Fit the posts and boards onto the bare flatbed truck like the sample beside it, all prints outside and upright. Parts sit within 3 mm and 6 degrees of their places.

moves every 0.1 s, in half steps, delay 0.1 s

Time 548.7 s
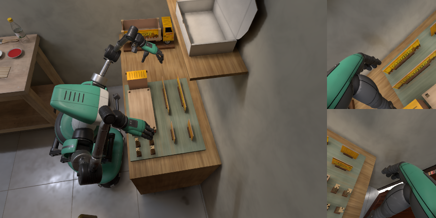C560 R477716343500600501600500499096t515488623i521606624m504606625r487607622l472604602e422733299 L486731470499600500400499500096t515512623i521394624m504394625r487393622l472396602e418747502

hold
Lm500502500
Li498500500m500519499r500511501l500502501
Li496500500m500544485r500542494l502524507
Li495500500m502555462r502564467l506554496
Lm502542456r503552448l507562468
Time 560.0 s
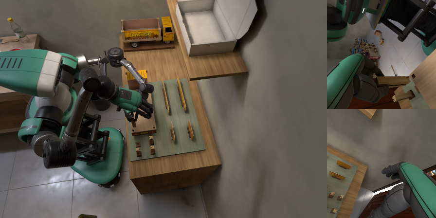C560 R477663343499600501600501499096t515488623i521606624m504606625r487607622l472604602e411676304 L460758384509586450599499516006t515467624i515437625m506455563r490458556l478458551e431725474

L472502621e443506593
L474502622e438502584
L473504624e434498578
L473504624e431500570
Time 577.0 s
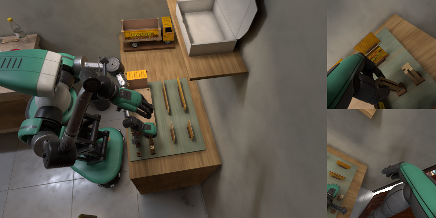C560 R477663343499600501600501499096t515488623i521606624m504606625r487607622l472604602e411676304 L487784366500600501400500492008t515471624i516441625m507456565r490459558l479460552e436714441

L500434504500570500500m500499498r499499499l500499499
L500434511500576500500
L502440516497576501500
L505444522497576501500r500499499l500499499
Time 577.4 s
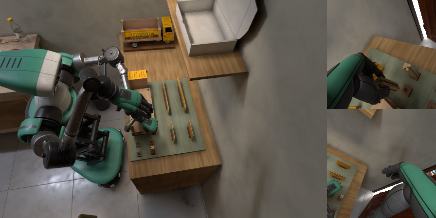C560 R477663343499600501600501499096t515488623i521606624m504606625r487607622l472604602e411676304 L487771367500600501409500541008t515471624i516441625m507455563r490458557l478459551e435707454

L508450530500576500500
L510460542500578500500
L512472551500576500500
L514494557500572500500
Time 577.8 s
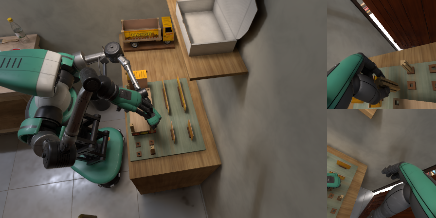C560 R477663343499600501600501499096t515488623i521606624m504606625r487607622l472604602e411676304 L489762374500600501444499583008t515471624i516441625m507455563r490458556l478458551e433710466

L510512555500566500500
L506522536499548502500
L502526514500526500500
L499522502500512500500
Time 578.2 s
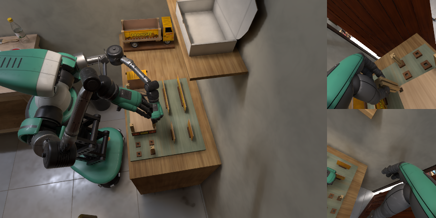C560 R477663343499600501600501499096t515488623i521606624m504606625r487607622l472604602e411676304 L490764383499600499482500598008t515471624i516441625m507455563r490458556l478458551e433719470

L500514500
L500510500502500501500
L499508502e499494502
hold
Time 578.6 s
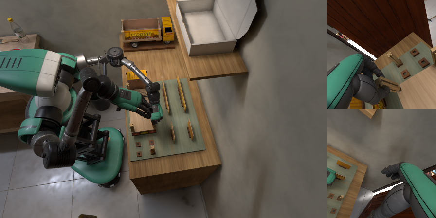C560 R477663343499600501600501499096t515488623i521606624m504606625r487607622l472604602e411676304 L490767383499600500484500599008t515471624i516441625m507455563r490458556l478458551e433722469

hold
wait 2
L501500498
L499504497501498498500
L500508496503498499500
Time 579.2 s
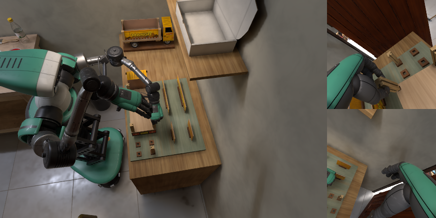C560 R477663343499600501600501499096t515488623i521606624m504606625r487607622l472604602e411676304 L491767383499600500484500599008t515471624i516441625m507455563r490458556l478458551e433721469

L499508497503498499500
L499506497
L500506500
L499506502
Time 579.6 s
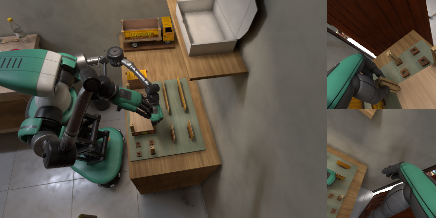C560 R477663343499600501600501499096t515488623i521606624m504606625r487607622l472604602e411676304 L491769382500600502483498599008t515471624i516441625m507455563r490458556l478458551e433721468

L499508502
L498510499
L498512499
L498512499
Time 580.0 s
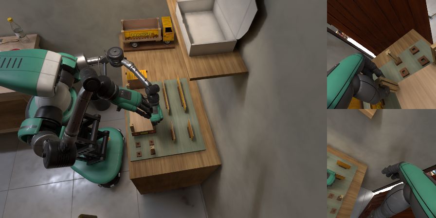C560 R477663343499600501600501499096t515488623i521606624m504606625r487607622l472604602e411676304 L491771383500600502483498599008t515471624i516441625m507455563r490458556l478458551e433722468

L500508500
hold
hold
L500498500t501490497i501509497
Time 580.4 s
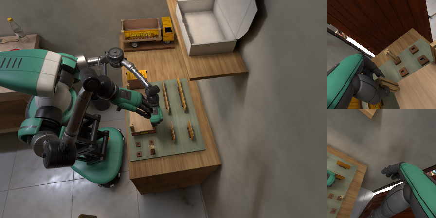C560 R477663343499600501600501499096t515488623i521606624m504606625r487607622l472604602e411676304 L490772382500600502483498599008t515471624i516441625m507455563r490458556l478458551e433723468

Lt501496499i501504499
L500496500t500501500i500499500
Lt500501500
L500494500t500502500i500498500
Lt500502500i500498500
L500494500t500504500i499495500m500500501
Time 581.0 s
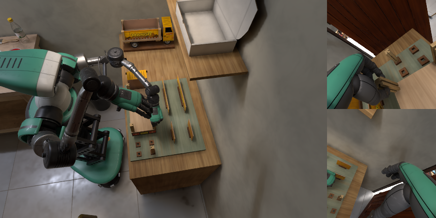C560 R477663343499600501600501499096t515488623i521606624m504606625r487607622l472604602e411676304 L491772382500600502483498599011t515473624i516438626m507455563r490458556l478458551e433723468

L500490500t500508500i499489500m500501505r500502503l500501501
L498472499t500506500m500501504r500502506l501502505
L499456493501500498500t500503500m499501507r500501505l500502504
L496444465501500492500m499500506r500500503l501502506
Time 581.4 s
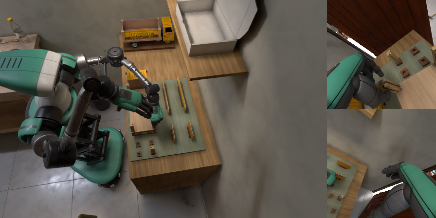C560 R477663343499600501600501499096t515488623i521606624m504606625r487607622l472604602e411676304 L490768382500600502483498599023t515480624i515428626m507456567r490460560l478460553e433722468

L494444430501500487500m499500506r500500502e511464455
L491472397503502484500m500500502r500500502l501501504e513468431
L491508382502500481500m500500502r500500502e511482422
L493548389501500478500r500500502
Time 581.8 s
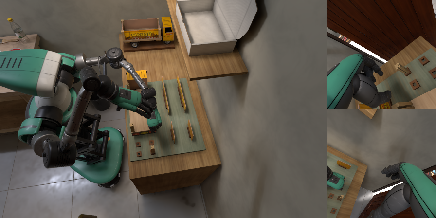C560 R477663343499600501600501499096t515488623i521606624m504606625r487607622l472604602e411676304 L490760367510599503483498599023t515480624i515427626m506457573r490459563l479461558e435715460

L493576409501502478500r500500502
L493588442501502483500r500500502
L495586472501500487500
L497570492
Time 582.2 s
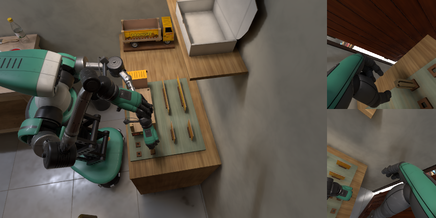C560 R477663343499600501600501499096t515488623i521606624m504606625r487607622l472604602e411676304 L489775350522597505484499599023t515480624i515427626m506457574r490459565l479461559e436719446

L498548499500500496500e501516498
L500526500e500504500
hold
hold
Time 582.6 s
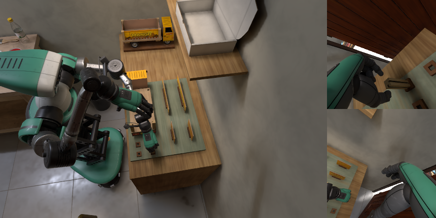C560 R477663343499600501600501499096t515488623i521606624m504606625r487607622l472604602e411677304 L489784350525597505483499599023t515480624i515427626m506457574r490459566l479461559e436723445

hold
L499508502t500497500i500504500
L500518500500502500500t500495500i500506500
L500528500i500506500
L498532499t500496500i500506500
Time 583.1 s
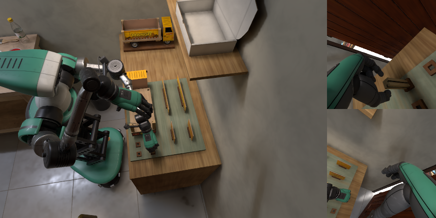C560 R477663343499600501600501499096t515488623i521606624m504606625r487607622l472604602e411677304 L489786350525597505484499599019t515477624i515430626m506457574r490459566l479461559e436724445

L498528499t500496500i500506500
L498520499i501506500
L499512502t500496500i501507500
Lt500496500i501507500
